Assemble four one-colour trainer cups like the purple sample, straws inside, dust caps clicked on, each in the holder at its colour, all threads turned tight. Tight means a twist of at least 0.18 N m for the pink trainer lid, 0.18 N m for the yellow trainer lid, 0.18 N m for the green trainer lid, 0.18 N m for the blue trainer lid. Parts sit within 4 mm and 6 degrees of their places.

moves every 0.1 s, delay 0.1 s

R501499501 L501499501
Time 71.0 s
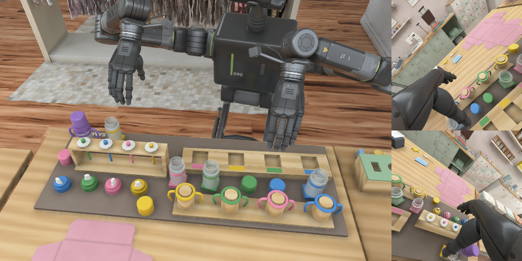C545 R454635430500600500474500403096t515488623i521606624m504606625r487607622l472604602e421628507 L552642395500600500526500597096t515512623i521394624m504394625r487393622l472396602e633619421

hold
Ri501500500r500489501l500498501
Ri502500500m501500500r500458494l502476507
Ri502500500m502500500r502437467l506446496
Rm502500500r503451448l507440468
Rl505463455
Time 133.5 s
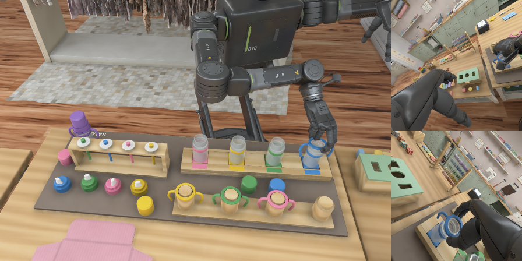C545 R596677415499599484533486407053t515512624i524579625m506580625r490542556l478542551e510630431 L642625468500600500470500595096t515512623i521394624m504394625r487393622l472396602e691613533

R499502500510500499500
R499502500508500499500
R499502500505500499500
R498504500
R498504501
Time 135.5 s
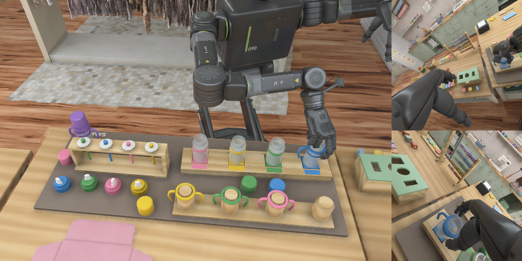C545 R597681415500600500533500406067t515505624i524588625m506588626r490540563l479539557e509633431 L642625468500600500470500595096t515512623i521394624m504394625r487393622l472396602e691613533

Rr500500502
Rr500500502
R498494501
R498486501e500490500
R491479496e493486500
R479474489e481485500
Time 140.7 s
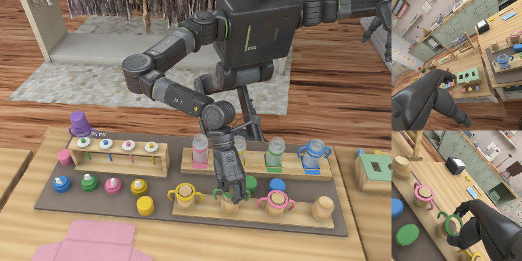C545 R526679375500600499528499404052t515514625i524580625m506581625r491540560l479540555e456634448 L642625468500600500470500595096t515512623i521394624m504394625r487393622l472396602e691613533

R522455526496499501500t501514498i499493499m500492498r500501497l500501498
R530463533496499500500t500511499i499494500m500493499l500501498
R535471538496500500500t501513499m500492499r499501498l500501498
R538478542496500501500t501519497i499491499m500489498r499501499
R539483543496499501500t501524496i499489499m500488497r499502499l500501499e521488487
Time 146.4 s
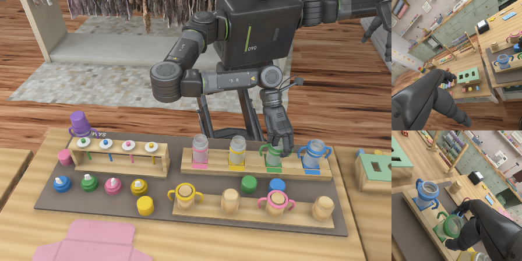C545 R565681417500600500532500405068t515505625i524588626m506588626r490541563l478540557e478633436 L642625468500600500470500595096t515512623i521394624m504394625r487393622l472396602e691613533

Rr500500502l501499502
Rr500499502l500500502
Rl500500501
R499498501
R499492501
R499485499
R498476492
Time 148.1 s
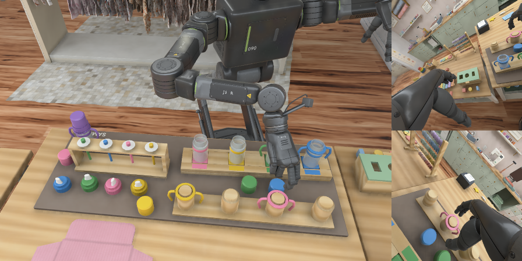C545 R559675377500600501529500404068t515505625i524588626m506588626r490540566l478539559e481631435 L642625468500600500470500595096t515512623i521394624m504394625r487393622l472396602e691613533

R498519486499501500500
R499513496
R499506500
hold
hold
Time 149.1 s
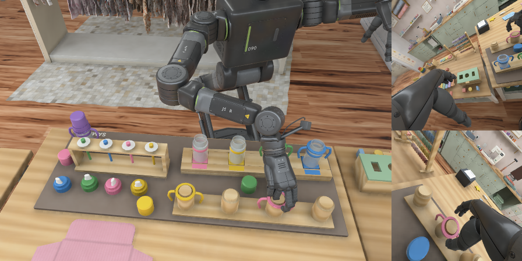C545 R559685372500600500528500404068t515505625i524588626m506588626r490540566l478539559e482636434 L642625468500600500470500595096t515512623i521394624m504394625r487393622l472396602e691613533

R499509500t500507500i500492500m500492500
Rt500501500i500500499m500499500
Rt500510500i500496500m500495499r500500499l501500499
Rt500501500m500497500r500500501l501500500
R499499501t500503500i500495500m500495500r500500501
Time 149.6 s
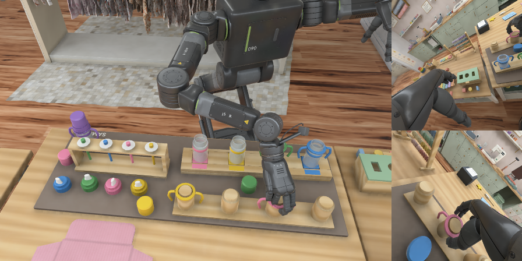C545 R559689371500600500528500404056t515512625i524584625m506583625r490540565l479539559e482637434 L642625468500600500470500595096t515512623i521394624m504394625r487393622l472396602e691613533

Rt500505500i500498500m500497500
Rt501522497i499492499m500492498r500500498l500500499
R500496501t503536492i499485498m499485496r500500497l500500497
R500491501t503539489i499482497m499482495r500500497
R499481501i499480497m500480495r500500497l501501497e500489499
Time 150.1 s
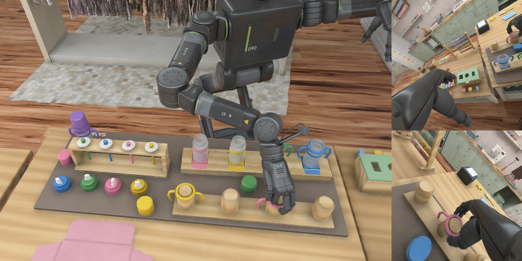C545 R559688371500600500528500404052t515514625i524581625m506582625r490540564l479539557e482637434 L642625468500600500470500595096t515512623i521394624m504394625r487393622l472396602e691613533

R498471502501500500500t502533491i498482497m500481495r500500497e498484500
R494461505502500500500t502528493i498484498m500484496r500500497l501501498e495481501
R488453510503499499500t502523495i498487498m500487497r500500497l500500498e489480503
R480454517504499500500t501519497i499490499m500489498l500500498e481480507
R472458523504500500500t501516498i499492499m500491498r500501497l500500498
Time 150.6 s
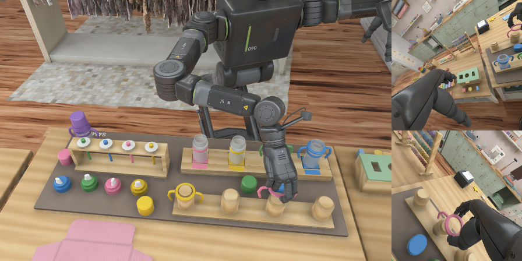C545 R555671374501600503529502404052t515514624i524581625m506581625r490540560l479540554e477627436 L642625468500600500470500595096t515512623i521394624m504394625r487393622l472396602e691613533

R466467529504500500500t501514499i499493500m500492499l500501498
R461475533t501514499i499494500
R459483535504499500500t501518497i499492499m500491498r500501499l500501499
R458487536504499500500t502523496i499489499m500489498
R458490536504499500500t502525495m500488497r500501499
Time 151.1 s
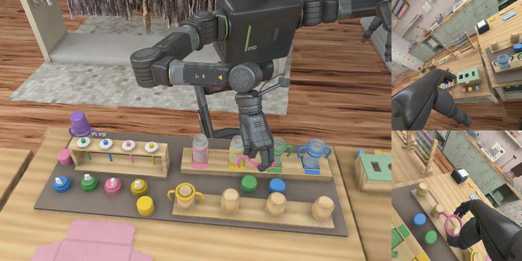C545 R537657390501600508529508405053t515513624i524581625m506581625r490542557l478541551e459624446 L642625468500600500470500595096t515512623i521394624m504394625r487393622l472396602e691613533

R458490537504500500500t502525495i499488498m500487497r499501499e462498531
R458492537504500499500e464498534
R457495537504500500500t502524496i499488499
R458503536504499500500
R460513534504499500500t502522496i499489499m500488497
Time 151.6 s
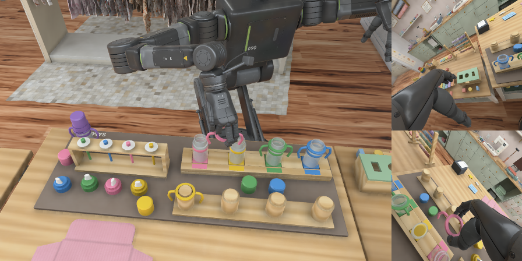C545 R518654406501599513530512405052t515513624i524581625m507581625r490542556l478542551e443624460 L642624468500600500470500595096t515512623i521394624m504394625r487393622l472396602e691613533

R466526529504500500500t502521497i498490499m500489498
R476537521504500500500t502520497
R485540513504500500500t501520497
R493534506503499500500
R498522502
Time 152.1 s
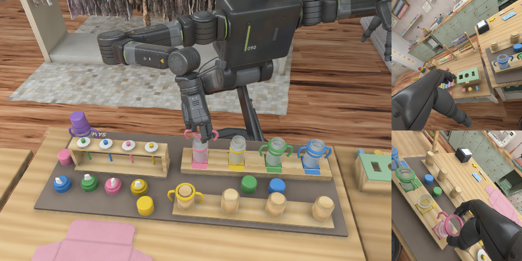C545 R503669420501598520530519407053t516513624i523581625m507581625r490542556l478542551e431629479 L642624468500600500470500595096t515512623i521394624m504394625r487393622l472396602e691613533

R500511501
R501504500t501521497i499490499
hold
hold
hold
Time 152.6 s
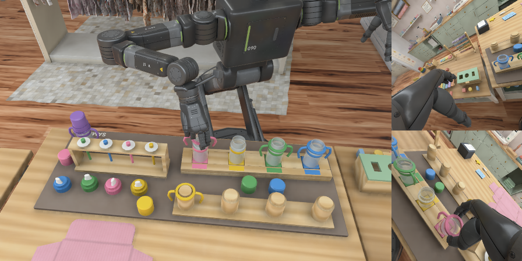C545 R503674420501598521531519407053t516513624i524581625m507581625r490542556l478542551e431629479 L642624468500600500470500595096t515512623i521394624m504394625r487393622l472396602e691613533

hold
hold
R501499500
hold
R501499500
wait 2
R501500501
R500502501500499500500
R500504501500498499500
R500504501
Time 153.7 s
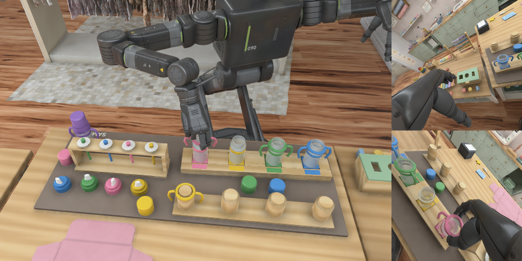C545 R503675420501598521532519407053t516513624i524581625m507581625r490542556l478542551e431629479 L642624468500600500470500595096t515512623i521394624m504394625r487393622l472396602e691613533

R500502502
R501501504
R501501504499500501500
R500501503497500501500
R500502502495500500500
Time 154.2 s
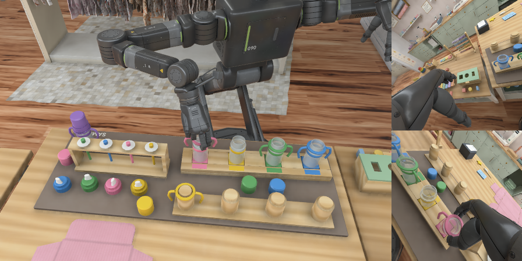C545 R503676421501598520533518407053t516513624i524581625m507581625r490542556l478542551e430629480 L642624468500600500470500595096t515512623i521394624m504394625r487393622l472396602e691613533

R500502502492500500500
R501502502491500501500
R501501502489500501500
R501502502490500500500
R500503502493500500500
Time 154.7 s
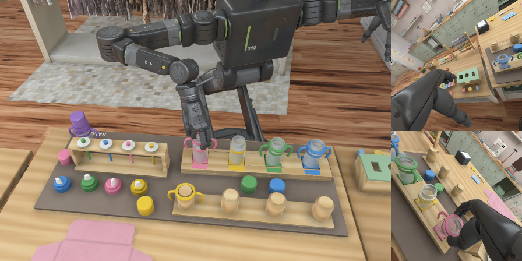C545 R503678421501600503533503406053t516513624i524581625m507581625r490542556l478542551e428629486 L642624468500600500470500595096t515512623i521394624m504394625r487393622l472396602e691613533

R500504501t500522497
R500505500
R500505499
R500505499
R501503500t501511499i500495500m500494499
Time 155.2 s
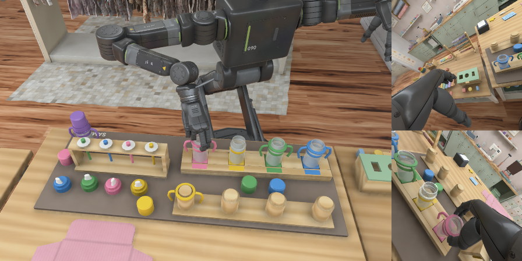C545 R503681421500600501533500405053t514513625i524581625m507581625r490542556l478542551e428629486 L642624468500600500470500595096t515512623i521394624m504394625r487393622l472396602e691613533

Rt501500500i500500501m500499500
Rt500499500i500501500m500501500
Rt500499500i500502500m500502500
Rt500499500m500502500
Rt500498500i500503500m500503500
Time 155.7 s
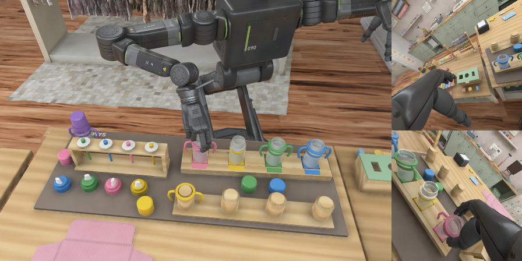C545 R503681421500600501533500405057t515511625i524583626m507583626r490542556l478542551e428629486 L642624468500600500470500595096t515512623i521394624m504394625r487393622l472396602e691613533

Rt500494500i500506500m500506500r500500503l500499503
Rt500495500i500504500m500504500r500499504
Rr501497504l501498506
R500500500r500499505
Rr500499505l500500503
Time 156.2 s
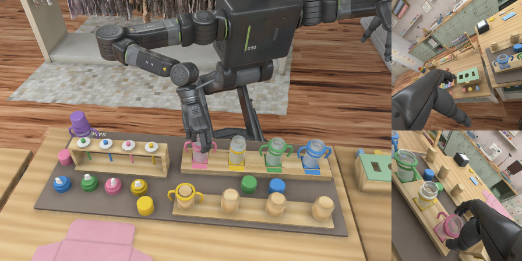C545 R503681421500600500533500405067t515505625i524588626m507588626r490540561l479539557e428629486 L642624468500600500470500595096t515512623i521394624m504394625r487393622l472396602e691613533

Rr500501503l500500502
Rr500500502l500500502
Rr500500502
hold
R500498500
R500490500
R500481497
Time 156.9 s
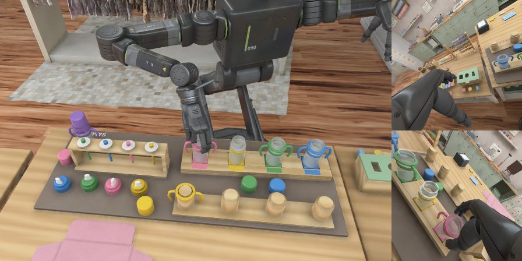C545 R503681421500600501533500405068t515505625i524588626m507588626r490540566l478539559e428629486 L642624468500600500470500595096t515512623i521394624m504394625r487393622l472396602e691613533

R497473486499501500500
R494471473
R490479458500501500500
R487491448500502500500
R485502443
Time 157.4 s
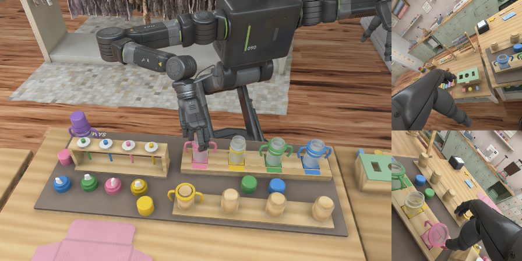C545 R500670408501600500531500405068t515505625i524588626m507588626r490540566l478539559e431629479 L642624468500600500470500595096t515512623i521394624m504394625r487393622l472396602e691613533

R485508444e514500472
R486514445500502501500
R487518450499502501500
R491524465
R495524481499501500500
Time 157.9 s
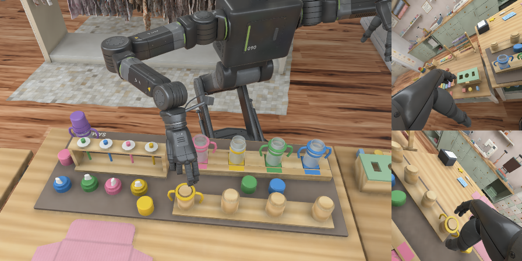C545 R493676381500600501529501404068t515505625i524588626m507588626r490540566l478539559e438631466 L642624468500600500470500595096t515512623i521394624m504394625r487393622l472396602e691613533

R498515494
R500506500
R500501501
hold
hold
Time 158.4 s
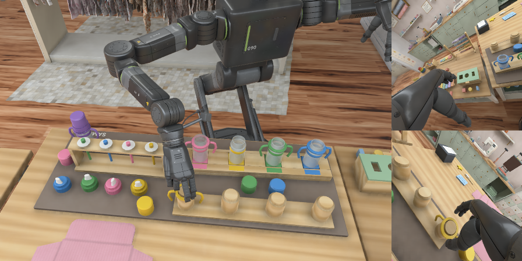C545 R492682378500600500528500404068t515505625i524588626m507588626r490540566l478539559e439632465 L642624468500600500470500595096t515512623i521394624m504394625r487393622l472396602e691613533

hold
R500506501
R500513500
R500516500
R500513500t500502500m500497500
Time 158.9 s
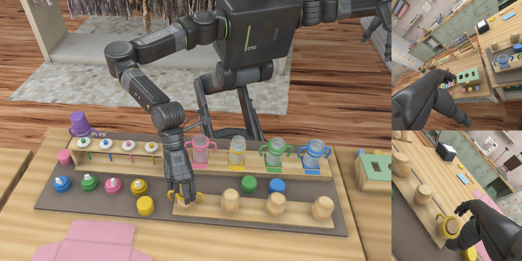C545 R492686378500600500528500404068t515505625i524588626m507588626r490540566l478539559e439633465 L642624468500600500470500595096t515512623i521394624m504394625r487393622l472396602e691613533

R500508501t500507500i500494500m500492500
R500503501t500511500i500490500m500495500
Rt500504500m500495500
Rt500498500i500501500m500499500
Rt501512499i499495499m499493499r500500499l501500499
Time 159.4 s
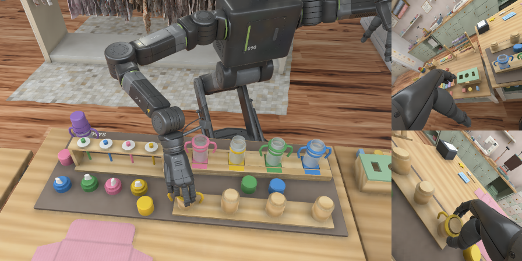C545 R492689378500600500528500404056t515510625i524581626m507582626r490540566l478539559e439633465 L642624468500600500470500595096t515512623i521394624m504394625r487393622l472396602e691613533

Rt502529495i498488498m499487497r500500497l501500497
Rt503540490i498481497m499482495
R500495501t503536491i499483497r500500497l501500497
R500490501t503534492i499481497m500481495r500500497
R501480501t502530493i499483497m500483495l500500498
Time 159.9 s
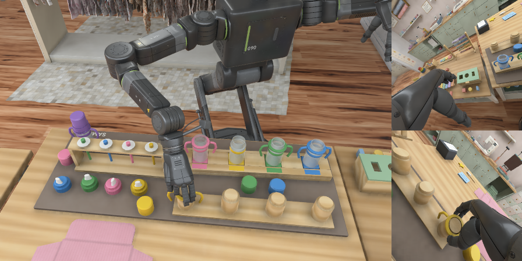C545 R491687378500600500528500404052t515513624i524580626m506581625r490540562l479540556e439633465 L642624468500600500470500595096t515512623i521394624m504394625r487393622l472396602e691613533

R503468502501500500500t501525495i498487498m500485497r500500497l500500498
R508458507503500500500t501520497i498490499m500488498l500500498
R516452514504499500500t501517498i499492499m500491498r500501497l500501498e503487495
R525455522504499500500t501515498i499493499m500492498l500501498
R532462530504500500500t501513498i499494499r500501498
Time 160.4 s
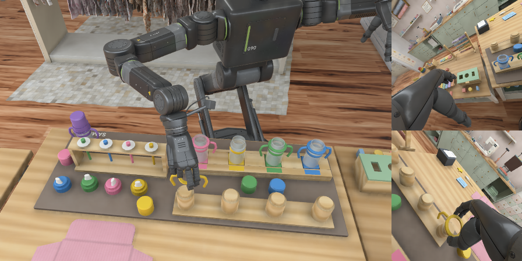C545 R497668383500600504529504404053t515512624i524580625m506580625r490541558l479540552e440628464 L642625468500600500470500595096t515512623i521394624m504394625r487393622l472396602e691614533

R537470535504500500500t501515498i499493499r500501498l500501499
R540477537505499499500t501521497i499491499m500490498l500501499
R542482538505499499500t501525496i499489499m500488498r499501499
R542486539505499500500t501526496i499488499r499502499
R542492539505499500500e514491485
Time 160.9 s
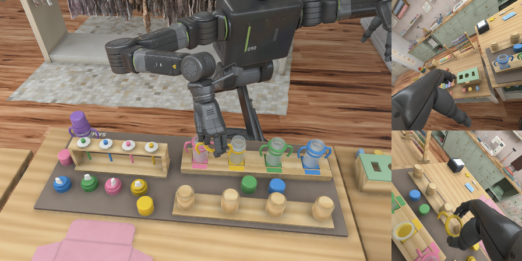C545 R515657400501599511529510405052t514512624i524579625m506580625r490542556l478542551e442626461 L642624468500600500470500595096t515512623i521394624m504394625r487393622l472396602e691613533

R541502539505500500500t502524496
R537517535505500499500t502523496i499489498
R528534526504499499500t502521497i499490499m500488497
R517540516504499499500m500489497
R508535508t502520497
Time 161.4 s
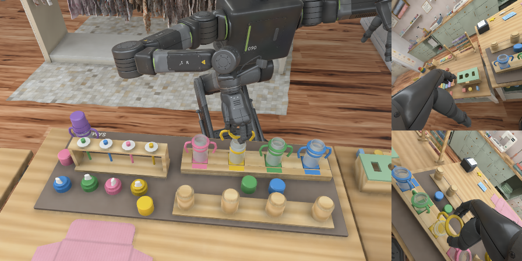C545 R533667417501598519530518406052t514512624i524579626m506580625r490543556l478542551e449627453 L642625468500600500470500595096t515512623i521394624m504394625r487393622l472396602e691613533

R503523503502500500500
R500512501
hold
hold
hold
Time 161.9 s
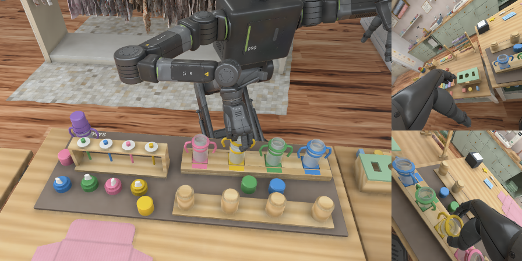C545 R534674418501598521530519407052t515512624i524579626m506580625r490543556l478542551e450629453 L642624468500600500470500595096t515512623i521394624m504394625r487393622l472396602e691613533

hold
hold
R499499501
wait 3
R500501501
R500503501500498499500
R500504502
R500503502
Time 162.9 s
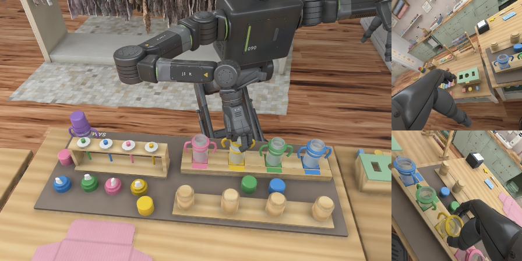C545 R534675418501598521532519407052t515512624i524579626m506580625r490543556l478542551e449630453 L642625468500600500470500595096t515512623i521394624m504394625r487393622l472396602e691613533

R501502502
R501501504
R500501505499500500500
R500501504497500500500
R500501502494500500500t500521497
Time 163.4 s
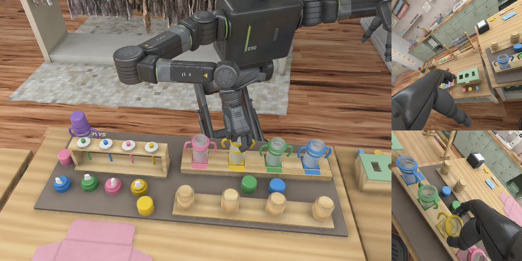C545 R534677419501598520532518407052t515512624i524579626m506580625r490543556l478542551e449630453 L642625468500600500470500595096t515512623i521394624m504394625r487393622l472396602e691613533

R500502502492500501500
R500502502491500501500
R500502502490500501500e498499502
R500502502491500500500
R500503501493500500500
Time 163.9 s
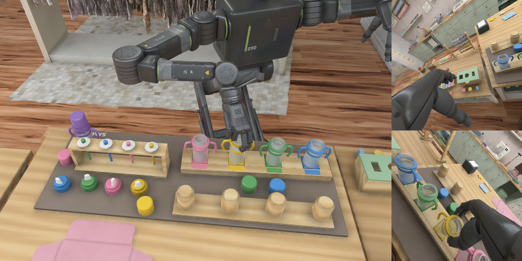C545 R534678419500600505532505405052t514512624i524579626m506580625r490543556l478542551e448630454 L642624468500600500470500595096t515512623i521394624m504394625r487393622l472396602e691613533

R499504501496500500500
R499504500
R500504500
R500505500
R500504501t501510499i499495499m500494499
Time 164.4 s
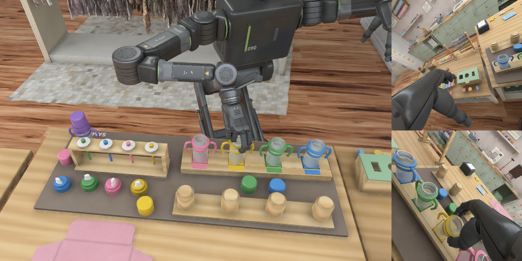C545 R534680419501600500532500405052t514512624i524579626m506580625r490543556l478542551e447631455 L642624468500600500470500595096t515512623i521394624m504394625r487393622l472396602e691613533

Rt500501500i500500501m500499500
Rt500499500i500501500m500501500
Rt500499500i500502500m500502500
Rt500499500i500502500m500502500
Rt500498500i500503500m500503500
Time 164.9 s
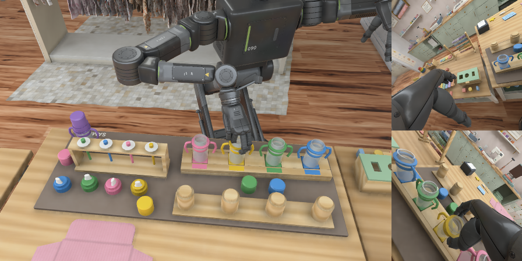C545 R534681419501600500532500405057t514510624i524582626m506582625r490543556l478542551e447632455 L642624468500600500470500595096t515512623i521394624m504394625r487393622l472396602e691613533

Rt501495500i500506500m500506500r500498504l501498502
Rm500505500r500499504l501497503
Rr500498507l500498505
Rt501499500
Rr500500503l500500502
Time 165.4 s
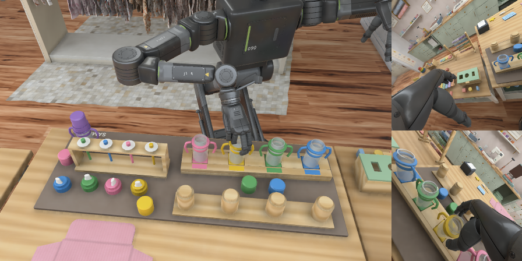C545 R534681419501600500532500405068t515505624i524588626m506588625r490540563l478539556e447632455 L642624468500600500470500595096t515512623i521394624m504394625r487393622l472396602e691613533

Rr500500502l501500502
Rt500501500r500500502
Rl501500502
Rr500500502
R500498500l500500502
R500491500l500500501
R497483501t500503500i500499500m500497500
R486474501t500509500i500494500m500492500
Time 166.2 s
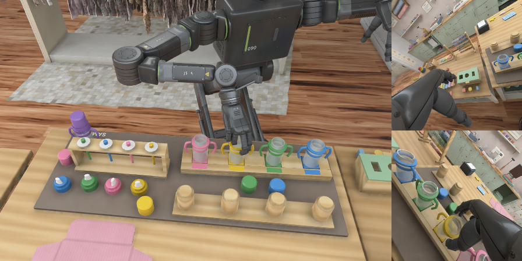C545 R534679419500600500532500405067t515506624i524588626m506588625r490541566l479539560e447631455 L642624468500600500470500595096t515512623i521394624m504394625r487393622l472396602e691613533

R471470501t500513500i500490500m500488500
R457473501500499500500t500512500i500490500m500488500
R448481501t500510500i500489500m500488500
R444487500t500509500i500487500m500488500
R443491500t500509500i500493500m500494500
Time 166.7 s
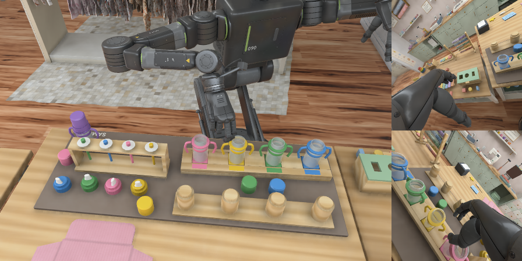C545 R515668419501600500533500406035t515522624i524573626m506571626r490541566l479539560e432628475 L642624468500600500470500595096t515512623i521394624m504394625r487393622l472396602e691613533

R443495500500499501500t500503500i500494500m500496500
R443496501t500503500
R443498500t500503499i499495499m500496499r500500499e487504548
R444499500t500501500i500499500m500499500e492506542
R443500500t500501500
